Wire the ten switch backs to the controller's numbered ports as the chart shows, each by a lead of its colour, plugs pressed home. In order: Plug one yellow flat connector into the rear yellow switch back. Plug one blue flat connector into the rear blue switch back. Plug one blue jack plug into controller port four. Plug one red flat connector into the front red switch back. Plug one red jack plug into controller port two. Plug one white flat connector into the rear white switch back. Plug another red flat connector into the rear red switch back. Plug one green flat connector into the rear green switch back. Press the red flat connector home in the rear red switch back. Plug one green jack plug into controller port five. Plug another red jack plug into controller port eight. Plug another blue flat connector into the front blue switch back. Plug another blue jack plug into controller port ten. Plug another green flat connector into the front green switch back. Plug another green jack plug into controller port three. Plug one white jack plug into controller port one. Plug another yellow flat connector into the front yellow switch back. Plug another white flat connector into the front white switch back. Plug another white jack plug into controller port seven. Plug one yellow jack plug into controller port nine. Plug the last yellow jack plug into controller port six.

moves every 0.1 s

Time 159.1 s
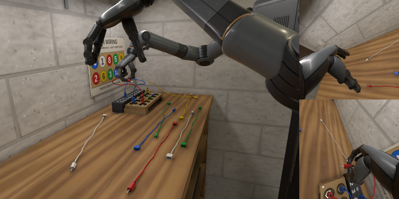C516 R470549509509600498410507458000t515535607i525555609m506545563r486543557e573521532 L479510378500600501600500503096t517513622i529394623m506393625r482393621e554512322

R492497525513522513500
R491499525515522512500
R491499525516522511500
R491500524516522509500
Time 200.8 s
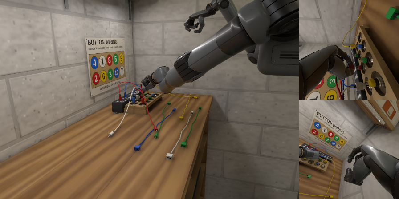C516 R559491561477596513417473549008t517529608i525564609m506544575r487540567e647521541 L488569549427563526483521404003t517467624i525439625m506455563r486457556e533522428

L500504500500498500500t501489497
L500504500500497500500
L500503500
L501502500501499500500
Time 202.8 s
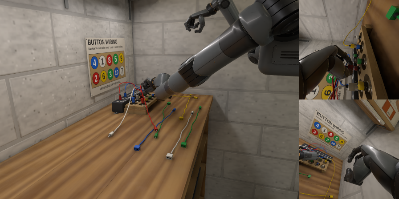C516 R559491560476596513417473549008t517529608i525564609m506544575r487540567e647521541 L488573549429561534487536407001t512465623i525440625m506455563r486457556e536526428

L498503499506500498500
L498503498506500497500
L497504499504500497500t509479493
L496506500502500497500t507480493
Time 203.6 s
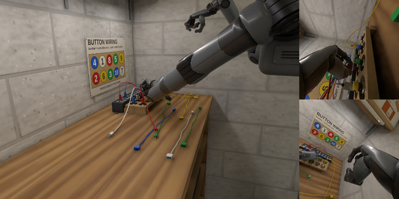C516 R559490560476596513417473549008t517529608i525564609m506544575r487540567e647521541 L488574549432561541490547412000t510464622i525440625m506455563r486457556e534524428

L495509500
hold
L496508500501500498500
L495508499503500496500
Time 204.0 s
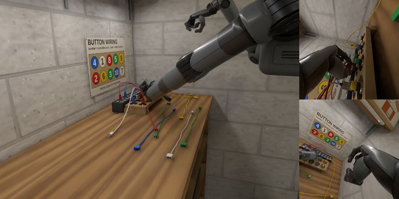C516 R559490560476596513417473549008t517529608i525564609m506544575r487540567e647521541 L487575549434562542491549413000t509463622i525440625m506455563r486457556e534523429

L494507500502500495500
L493507500500500496500
L494506500497500497500
L495505501495500498500
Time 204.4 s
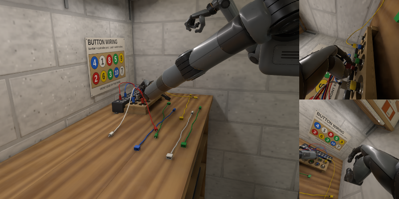C516 R560490560476596513417473549008t517529608i525564609m506544575r487540567e647521541 L487575549437565542493549413000t509463622i525440625m506455563r486457556e533521430

L496505500495500500500
L498505500496500503500
L500503499499500505500
L501500498501500505500
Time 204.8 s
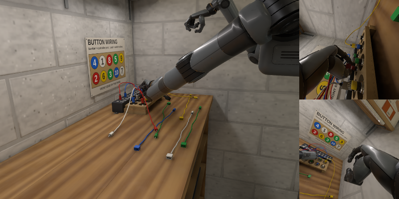C516 R559490560476596513417473549008t517529608i525564609m506544575r487540567e647521541 L487575549435564540491546412000t509463622i525440625m506455563r486457556e534523429

L502498498501500505500
L503496498500499505500
hold
hold
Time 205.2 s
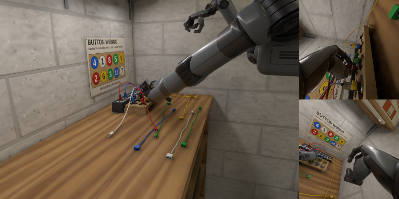C516 R558491561477596513417473549008t517529608i525564609m506544575r487540567e647521541 L487575549431560540489546412001t511464622i525439625m506455563r486457556e534525427

hold
L501497499
hold
L502496499t507487496i499516494m500501503r500501503
L502495499t506499499i500504498m500500506r500503506
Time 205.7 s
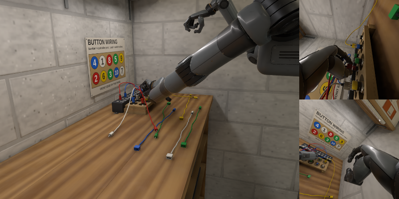C516 R558491561477596513417473549008t517529608i525564609m506544575r487540567e647521541 L487574549430560540489546412001t512465623i525439625m506455565r486457558e534525427

Lt504508501i500495500m500501510r500503509
L501495499500500500500t504508501i500495500m500501508
L501493499496501499500t503507501i500495500r500500505
L499490501493501497500t501503500m500500502e500503497
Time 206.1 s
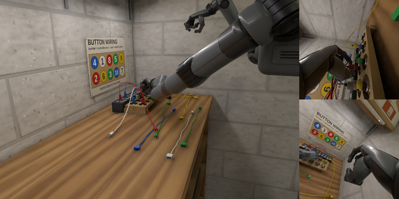C516 R559491560476596513417473549008t517529608i525564609m506544575r487540567e647521541 L487572548432562538489542410012t517474624i525434625m506456574r487460566e534526426

L498489502491502496500i500499500e496497499
L498490502490502496500
L498490500489502496500i500501500
L498491498488502496500
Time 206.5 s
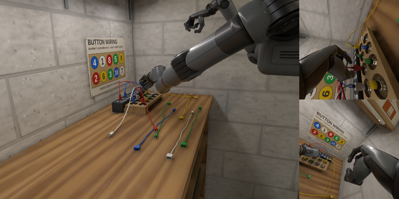C516 R559491561477596513417473549008t517529608i525564609m506544575r487540567e647521541 L487568549436570531488531406012t517474623i525433625m506456575r487460567e530521426

L497494496488502496500
L497498495490501496500
L497501496494500497500
L499504498
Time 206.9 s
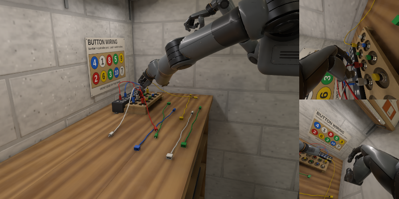C516 R559491561477596513417473549008t517529608i525564609m506544575r487540567e647521541 L486568547441577522487518403012t517474623i525434625m506456575r487460567e524512428

L500506499
L501506500
L500505500
L500506500
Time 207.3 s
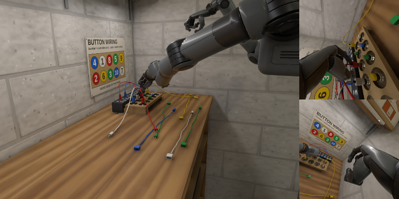C516 R559491560476596513417473549008t517529608i525564609m506544575r487540567e647521541 L486569547441577523487518403012t517474623i525433625m506456575r487460567e525513428

L500507500
L499507499
hold
hold
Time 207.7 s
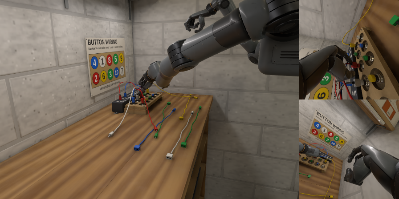C516 R559491560476596513417473549008t517529608i525564609m506544575r487540567e647521541 L487570547441577523486519403013t517474623i525433625m506456575r487460567e526513428

L498498498
L498491499i500502500
L498490500i500503500
hold
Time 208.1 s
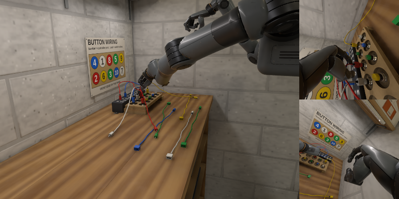C516 R559491561477596513417473549008t517529608i525564609m506544575r487540567e647521541 L486568547441577522487518403012t517474623i525434625m506456575r487460567e524511428

L501498499i500501500
hold
hold
hold
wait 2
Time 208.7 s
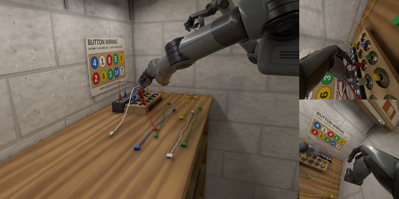C516 R559491561477596513417473549008t517529608i525564609m506544575r487540567e647521541 L486567547441577522487518402012t517474623i525434625m506456575r487460567e524511427

hold
hold
hold
Li500501499
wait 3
L500498500t500497500i500503500r500500499
L500496500500500499500t500493499i499506499m500500497r500500497
L500495500499500497500t500490498i499509498
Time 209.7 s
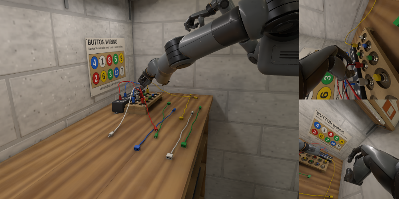C516 R559491561477596513417473549008t517529608i525564609m506544575r487540567e647521541 L486567547442578522487518402006t517469623i525437624m506456573r487459565e524511428

L499496502497500493500t500493498m500500497r500500497
L499499504495500489500t501498500i500504499m500500497r500500497
L499501505494500486500t500502501i500501500m500500497r500500497
L498503506494500485500t500503501i500499500m500500497r500499498e518483525
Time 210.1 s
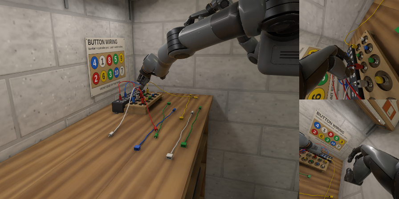C516 R559491560477596513417473549008t517529608i525564609m506544575r487540567e647521541 L486567549456588516489513401001t517466622i525441624m506456569r487459561e525503433

L499504505495499487500i500498501m500500499
L502504504496500490500t500502501m500500501r500500501
L502502502498500494500t500506501i501494501m500500506r500501505
Lr500501505
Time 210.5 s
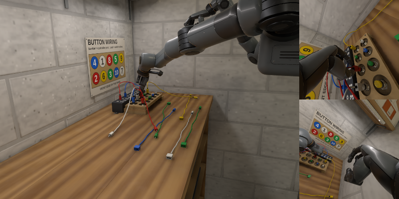C516 R559491561477596513417473549008t517529608i525564609m506544575r487540567e647521541 L487569550467594512491510401008t517471624i525436625m506456572r487460564e536501443

Lm500500504r500500504
Lr500500502
hold
Lt500494500i500504500
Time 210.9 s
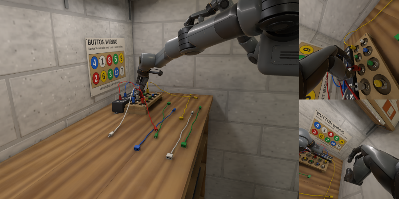C516 R559491561477596513417473549008t517529608i525564609m506544575r487540567e647521541 L486569550467594512491509401011t517473624i525434625m506456575r487460567e536501444

hold
Li500504500
Lt500499500i500503500
Lt500495498i499505498m500500499r500500499
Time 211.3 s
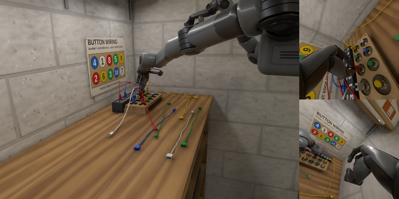C516 R559491561477596513417473549008t517529608i525564609m506544575r487540567e647521541 L487569550467594512491509401003t517468624i525439625m506456575r487460567e536501444

Lt500499500i500502500m500500501r500501500
Lt500496499i500504499m500500499r500500499
Lt501490497i499510497m500500497r500500498
Lt500501501i500500501m500500501r500499500
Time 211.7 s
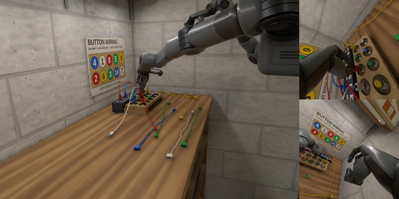C516 R559491561477596513417473549008t517529608i525564609m506544575r487540567e647521541 L487569550467594512491509401000t517463622i524445623m506456573r487460566e536501444

Lt500497500i500501500m500500501
Li500502499m500500499r500500498
Lt499503501i500497501m500500501r500500501
Lm500500501
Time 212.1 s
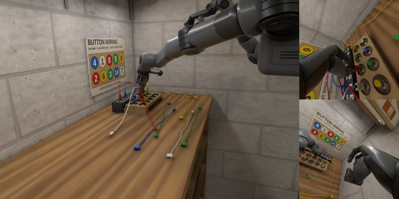C516 R559491561477596513417473549008t517529608i525564609m506544575r487540567e647521541 L487569550467594512491509401000t517464624i524443624m506456574r487460566e536501444

Lt500504501i501496502r500500502
Lt500501500i500499500
hold
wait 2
L499499500503499499500
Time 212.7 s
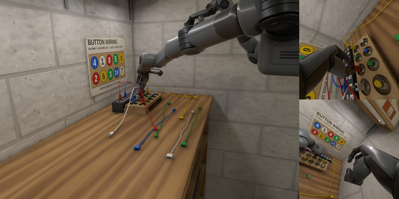C516 R559491561476596513417473549008t517529608i525564609m506544575r487540567e647521541 L487569550467594512491510401001t517466624i525441625m506456575r487460567e536501444

L499500500506498498500
L499504498506499498500e484500486
L500507498505500499500
L500507499504500499500
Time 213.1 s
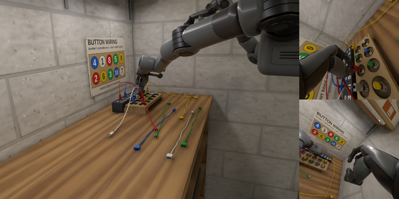C516 R559491560477596513417473549008t517529608i525564609m506544575r487540567e647521541 L486570550469593519493518402000t516466624i525441625m506456575r487460567e530502439

L502507499504500499500
L501508499504500500500
L501510499503500500500t502500500
L501510500502500499500t503500500
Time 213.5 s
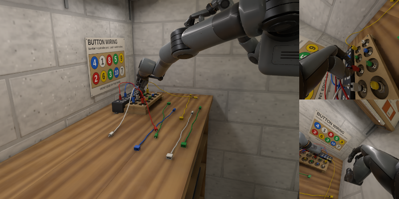C516 R559490560476596513417473549008t517529608i525564609m506544575r487540567e647521541 L486571550469592524493523403001t514466623i525441625m506456575r487460567e528504436

L502510500502500499500t504500500
L501510501t505500500
L500511502501500499500i500501500
Lt506501501
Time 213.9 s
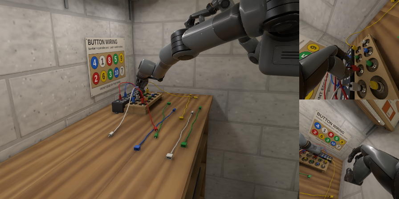C516 R559490560476596514417473549008t517529608i525564609m506544575r487540567e647521541 L486571550469591526494526404001t514466623i525440625m506456575r487460567e528505436

hold
Lt507500502i500502500
L502509502
L502505502497500499500t508500501
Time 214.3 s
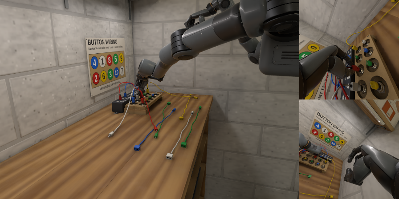C516 R559490560476596514417473549008t517529608i525564609m506544575r487540567e647521541 L486571549469591526494525403001t515466624i525440626m506456575r487460567e528505435

L502501503494500499500i500502499
L501498503493500500500t508500500i500503499
L502496502494500500500t506499500
L503496502t504498500
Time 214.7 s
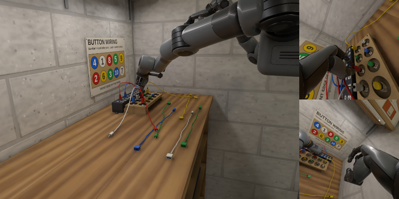C516 R559491561477596513417473549008t517529608i525564609m506544575r487540567e647521541 L486570550469593518493516402002t521468624i524443625m506456575r487460567e530501439

Lt501497500i500499500
hold
Lt500497499
Lt499497498
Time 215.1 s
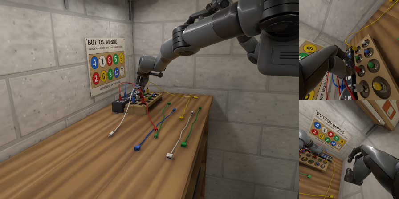C516 R559491561477596513417473549008t517529608i525564609m506544575r487540567e647521541 L487569550469593518493516402001t521467624i525442625m506456575r487460567e530501439

Lt498497498
Lt497497499
hold
Lt498497499
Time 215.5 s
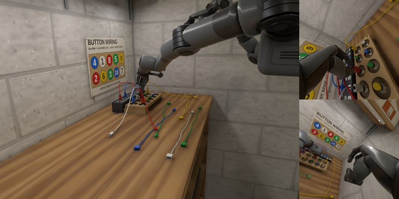C516 R559491561477596513417473549008t517529608i525564609m506544575r487540567e647521541 L487569550469593518493516402000t518466623i525442625m506456575r487460567e530501439

Lt498498499
hold
hold
Lt499504500i500495500
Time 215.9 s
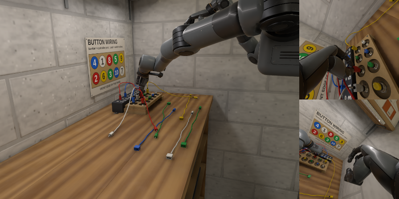C516 R559491561477596513417473549008t517529608i525564609m506544575r487540567e647521541 L487569550469593518494516402000t517465623i525442625m506456575r487460567e530501439

Lt499508500i501492500
Lt500508500
hold
hold
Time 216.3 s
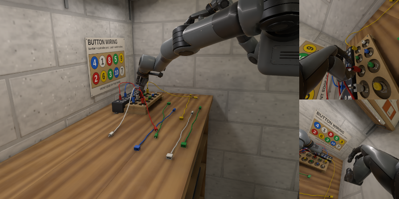C516 R559491561477596513417473549008t517529608i525564609m506544575r487540567e647521541 L487569550469593518494516402012t516473623i525434625m506456575r487460567e530501439

hold
Lt500500501
hold
L500499499
L501497499
L501494499
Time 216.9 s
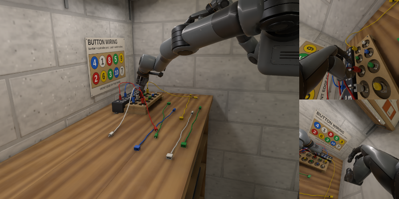C516 R559491561477596513417473549008t517529608i525564609m506544575r487540567e647521541 L487568550469593518494516402012t516473624i525434625m506456575r487460567e529501438

L502490498
L504484497
L505477496e482481489
L506471496
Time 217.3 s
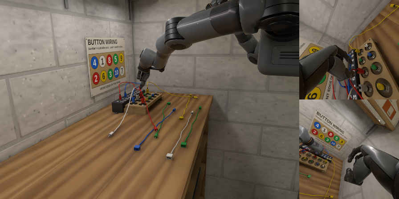C516 R559491561476596513417473549008t517529608i525564609m506544575r487540567e647521541 L488560549469593518493516402012t516473624i525434625m506456575r487460567e523495434

L506465494501500500500
L505461490502499499500
L504460481505498497500
L503460471508496496500
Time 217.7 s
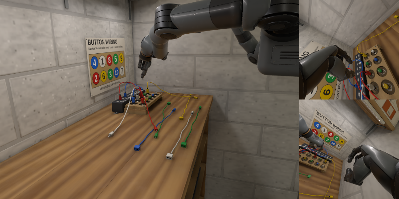C516 R559491561476596513417473549008t517529608i525564609m506544575r487540567e647521541 L491544543470593522496522402012t516473624i525434625m506456575r487460567e514487424

L502462459512495495500
L502462452515494495500
L501464449516493495500
L502465448517492495500
